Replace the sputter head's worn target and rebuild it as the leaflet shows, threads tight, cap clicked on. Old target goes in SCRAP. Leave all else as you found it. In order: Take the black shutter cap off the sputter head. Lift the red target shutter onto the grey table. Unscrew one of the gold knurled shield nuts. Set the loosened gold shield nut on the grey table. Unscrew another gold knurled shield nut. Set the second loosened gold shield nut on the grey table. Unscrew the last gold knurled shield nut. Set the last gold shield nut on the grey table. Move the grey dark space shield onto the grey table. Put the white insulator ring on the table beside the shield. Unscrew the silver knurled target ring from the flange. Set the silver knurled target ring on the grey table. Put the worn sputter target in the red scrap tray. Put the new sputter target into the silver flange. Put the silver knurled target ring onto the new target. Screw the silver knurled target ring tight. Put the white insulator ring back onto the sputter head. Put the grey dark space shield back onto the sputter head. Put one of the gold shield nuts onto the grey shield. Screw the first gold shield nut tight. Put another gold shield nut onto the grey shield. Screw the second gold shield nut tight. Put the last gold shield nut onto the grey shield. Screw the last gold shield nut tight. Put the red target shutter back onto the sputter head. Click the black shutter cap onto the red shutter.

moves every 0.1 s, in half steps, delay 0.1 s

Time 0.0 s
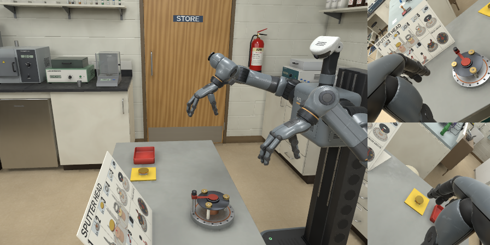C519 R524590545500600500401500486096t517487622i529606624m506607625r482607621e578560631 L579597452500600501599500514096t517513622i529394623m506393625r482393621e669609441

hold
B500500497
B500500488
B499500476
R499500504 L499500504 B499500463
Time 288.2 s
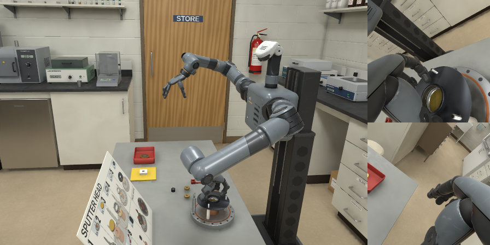C519 R489598653500600501401500489096t517487622i529606623m506607625r482607621e576565718 L530651474495599511419502442038t517491615i527416616m506457570r487460563e589574474

Lm500499504r500500503
hold
L500498500
L500496500
L500490500
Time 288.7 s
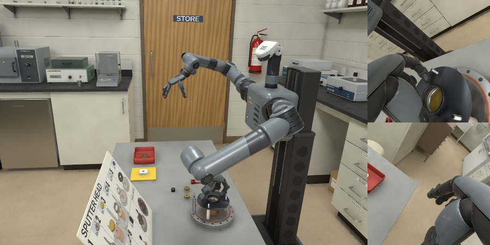C519 R489598653500600501401500489096t517487622i529606623m506607625r482607621e576565718 L530651474495599511419502442038t517491615i527416616m506456575r487460567e590574474

L500478500
L500466500
L501462502
L501462502
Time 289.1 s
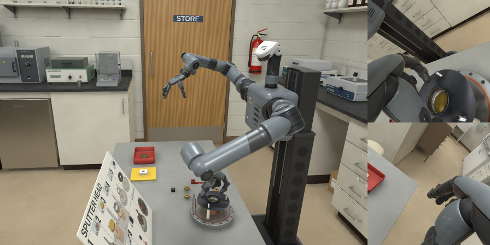C519 R489598653500600501401500489096t517487622i529606623m506607625r482607621e576565718 L530646474495599511419502442039t517491615i527416616m506456575r487460567e591573473

L500476500
hold
L500500500
hold
hold
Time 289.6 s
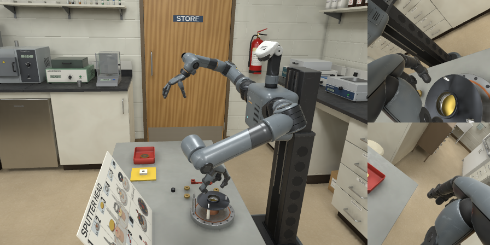C519 R489598653500600501401500489096t517487622i529606623m506607625r482607621e576565718 L530642474495599511419502442039t517491615i527416616m506456575r487460567e592572473

Lt500502501i500497503m500500504
Lt500508506i501490507m500495522
Lt500516508i501486508m500473543
Lt500517505i501485504m500448543
Lt500513500m500444526
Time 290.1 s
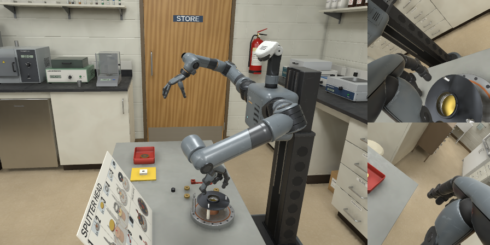C519 R489598653500600501401500489096t517487622i529606623m506607625r482607621e576565718 L530642474495599511419502442055t517499622i528406623m506451598r487460567e592572473

Li501493499m500464507
Lt500504499m500482500
hold
hold
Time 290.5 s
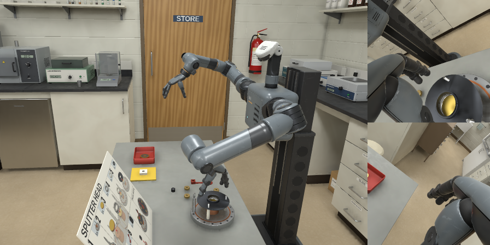C519 R489598653500600501401500489096t517487622i529606623m506607625r482607621e576565718 L530642474495599511419502442096t517512622i529394623m506396625r487460567e592572473

hold
L492486508t500495502i499505502m500506500e491490504
L482474520501498498500t500489502i499511502m500512500
L467476539499496498500t500489502i499511501m500512500
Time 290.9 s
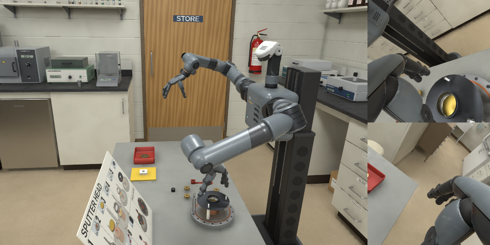C519 R489598653500600501401500489096t517487622i529606623m506607625r482607621e576565718 L530641474495599511419502442096t517512622i529394624m506394625r487460567e591571474

L453488554497496497500t500490501i499511500m500512500
L438496568495494497500t500489500i499509499m500512500
L430504576493492496500t500491500i499510500m500512500
L430520574493490496500t500491500i499511500m500512500
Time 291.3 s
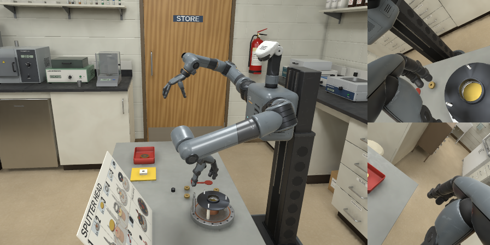C519 R489598653500600501401500489096t517487622i529606623m506607625r482607621e576565718 L520637485497600508421502439072t517498624i528410625m506410625r487460567e583571476

L438536568493490496500t500490500i499512500m500512500
L453550552494492498500t500491500i499510500m500505500
L468554535496494499500t500491500i500505500m500505500
L480548521496496499500t500501500
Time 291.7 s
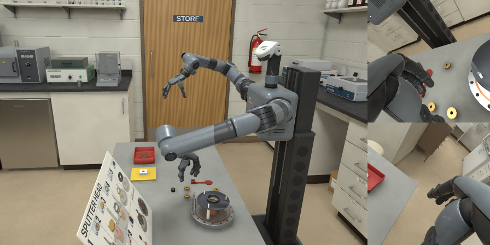C519 R489598653500600501401500489096t517487622i529606623m506607625r482607621e576565718 L507644500499600502425501434047t517487624i526423625m506424625r487460567e570576482

L486536515t500495499i500505499m500506499r500500498
L492520508t500497500i500501500m500501500r500500501
Lt500494499i500503499m500502499r500500499
Lt500498500i500498500m500498500r500500501
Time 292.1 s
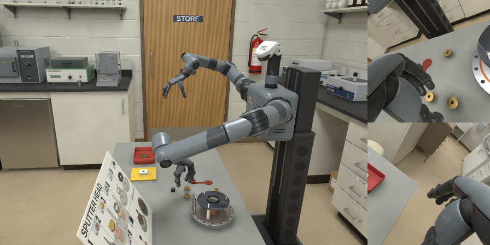C519 R489598653500600501401500489096t517487622i529606623m506607625r482607621e576565718 L503652503500600500426500432037t517482624i526428624m506428624r487460566e565580485

Li500499500
Lt500501500
hold
L502506499
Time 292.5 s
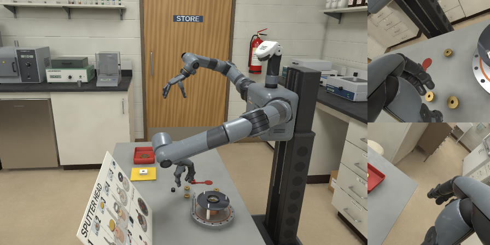C519 R489598653500600501401500489096t517487622i529606623m506607625r482607621e576565718 L503652503500600500426500432037t517480624i526426624m506427624r487460567e565580485

L507520496
L513532491
L513540489498498499500
L511542490
